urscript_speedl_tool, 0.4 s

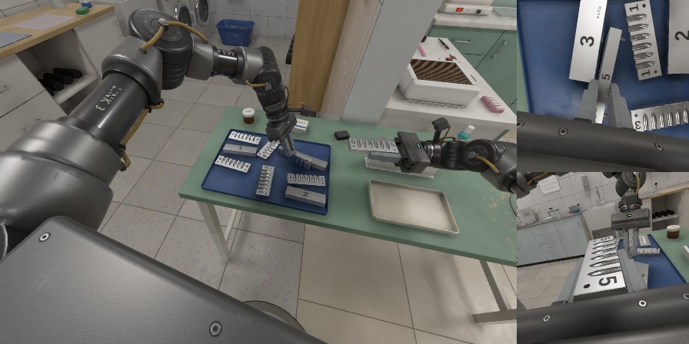R 307 403 408, -99 0 12, 12 0 99, 40. L 106 504 502, 35 91 -21, -51 0 -86, 14. Camera 564, 0 78 63, 100 0 0

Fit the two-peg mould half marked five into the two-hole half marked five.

speedl(in_tool([0.000, 0.000, 0.000, 0.00, 0.00, 0.00]), a=5) # right
rq_move(186) # right
speedl(in_tool([0.029, 0.009, -0.065, 0.00, 0.00, 0.00]), a=5) # left
rq_move(255) # left
